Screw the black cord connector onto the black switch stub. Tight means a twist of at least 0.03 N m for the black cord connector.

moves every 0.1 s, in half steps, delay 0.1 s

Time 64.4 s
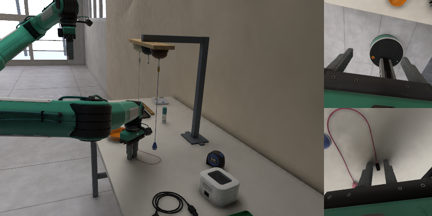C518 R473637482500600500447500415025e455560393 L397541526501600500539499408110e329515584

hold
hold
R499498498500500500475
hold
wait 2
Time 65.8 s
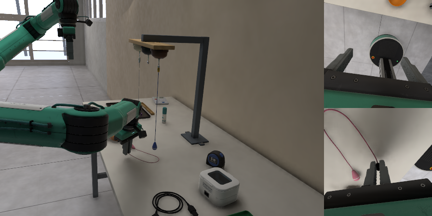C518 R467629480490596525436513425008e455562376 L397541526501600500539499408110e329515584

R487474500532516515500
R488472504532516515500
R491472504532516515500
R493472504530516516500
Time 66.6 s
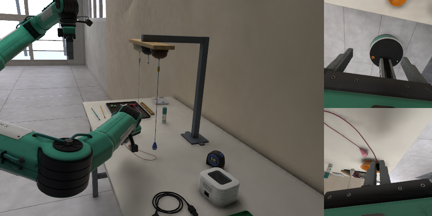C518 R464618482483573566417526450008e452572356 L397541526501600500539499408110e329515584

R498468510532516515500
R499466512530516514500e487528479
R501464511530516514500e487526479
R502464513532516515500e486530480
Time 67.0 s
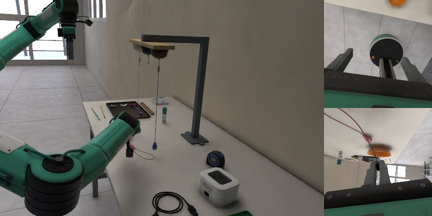C518 R464611485484554583409525467008e448579350 L397541526501600500539500408110e329515584

R504464513532516515500e484540486
R505462515532516515500e485542492
R505462515531516513500e485544496
R506458517531518513500
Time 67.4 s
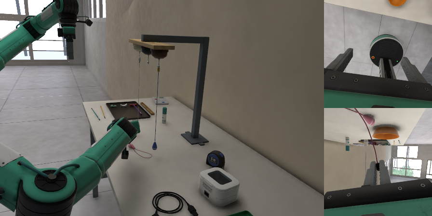C518 R465604488490531594403520483008e445585346 L397541526501600500539500408110e329515584

R506456517531520513500
R509454518529520512500
R512454519528522511500
R515450521526526512500
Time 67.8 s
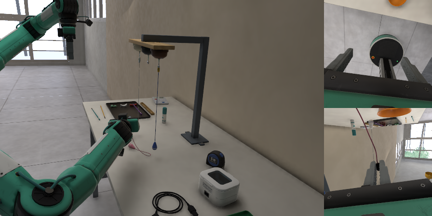C518 R468595492502510600401512501008e443592346 L397541526501600500539500408110e329515584

R517446521523530511500
R518444518520532508500e539392525
R521444516516536505500e533402535
R522450518510536506500e527420545
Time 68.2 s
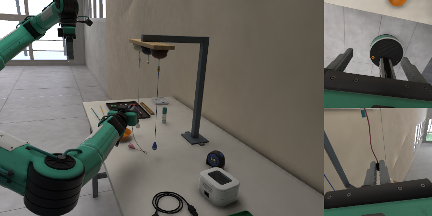C518 R472584496524494597403503524008e449578350 L397541526501600500539500408110e329515584

R524450517506538504500
R523450515504538503500
R521452512502540504500
R521454510497540504500
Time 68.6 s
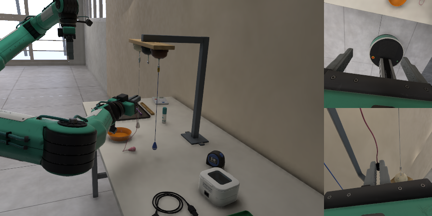C518 R477573500550490586413498550008e453563360 L397541526501600500539500408110e329515584

R518456509496538502500
R517458507496538502500
R518458504497538504500e503462568
R518458504497538504500
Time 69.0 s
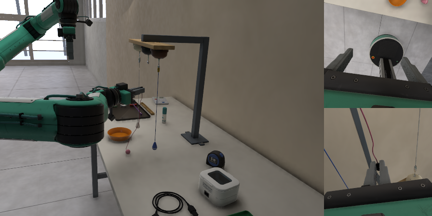C518 R481564502572494569431498572008e455553372 L397541526501600500539500408110e329515584

R515460504498538501500
R513464500498538501500
R512464496499538503500
R513466494499538503500
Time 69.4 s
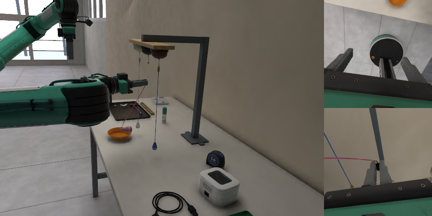C518 R485557503588497547453498588008e455547385 L397541526501600500539500408110e329515584

R511470490496540502500
R508472489496540502500e488478564
R505474488499536503500e485470559
R504476485499528503500e488472538
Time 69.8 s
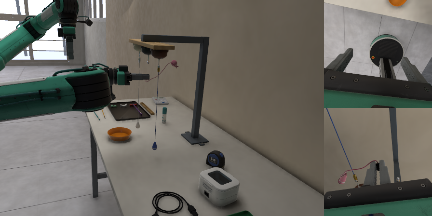C518 R487551502598499520480500598008e453542398 L397541527501600500539500408110e329515584

R504480485498518501500e493486521
R501490488500508500500
R499496494
hold
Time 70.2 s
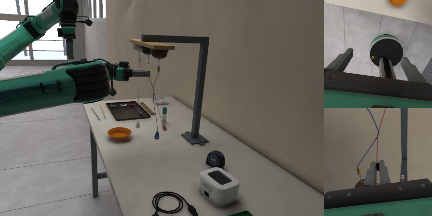C518 R488549499600501509491500600008e451539404 L397541526501600500539500408110e329515584

hold
hold
hold
hold
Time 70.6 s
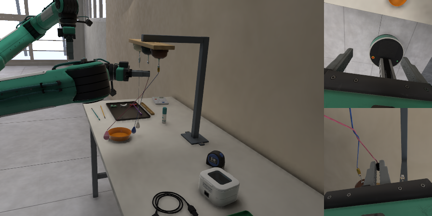C518 R488548500600500509491500600008e451538404 L397541527501600500539499408110e329515584

hold
R499496498
R498496505
R496494515
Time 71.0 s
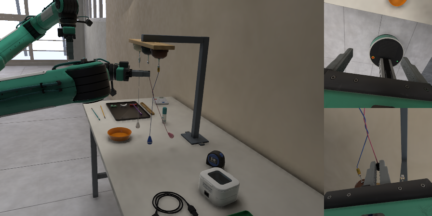C518 R488548500600500509491500600008e451538404 L397541526501600500539499408110e329515584

R496492518
R497492517
R495494516
R496494515
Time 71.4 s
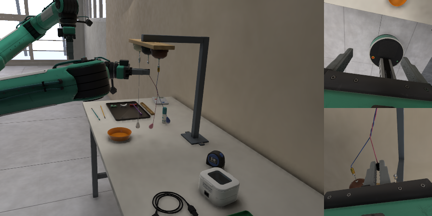C518 R487547504600500509491500600008e450538407 L397541527501600500539499408110e329515584

R497492517
R496492518
R496492518
R496494518
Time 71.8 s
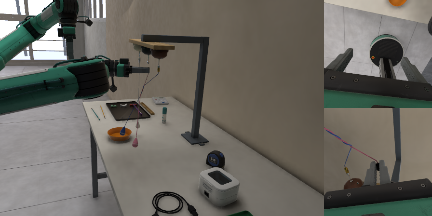C518 R487546508600501509491500600008e449538412 L397541527501600500539499408110e329515584

R496494518
R496494515
R497494508
hold
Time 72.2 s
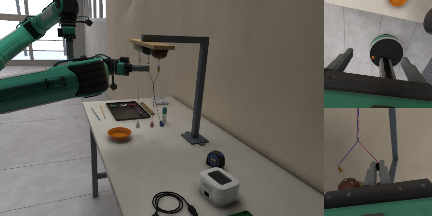C518 R486545513600501509491500600008e448538416 L397541527501600500539499408110e329515584

hold
R498498496
hold
hold
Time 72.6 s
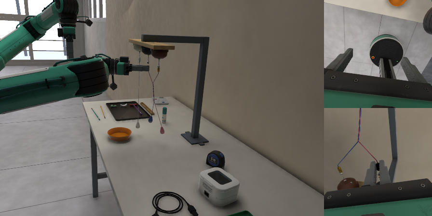C518 R486545513600501509491500600008e447538416 L397541526501600500539499408110e329515584

hold
hold
hold
R498496496
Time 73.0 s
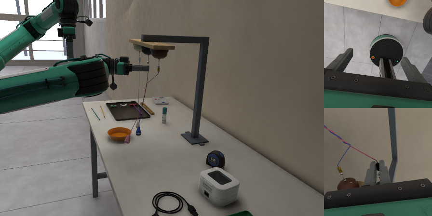C518 R486545513600501509491500600008e447538416 L397541527501600500539499408110e329515584

R498494496
R498492496
R498492496
R498492496
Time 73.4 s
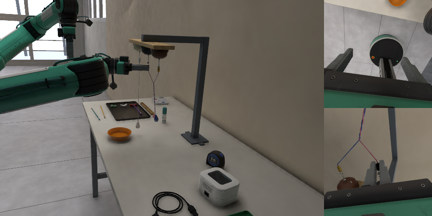C518 R486544513600501509491500600008e447538416 L397541527501600500539499408110e329515584

R498492496
hold
R498494496
R498494496
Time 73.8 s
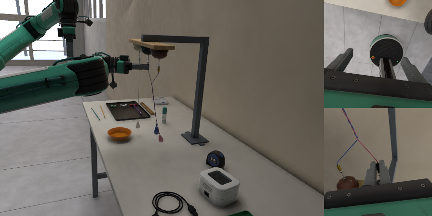C518 R486544513600501509491500600008e447537416 L397541527501600500539499408110e329515584

R498494496
R499494498
R499494498
R499498498
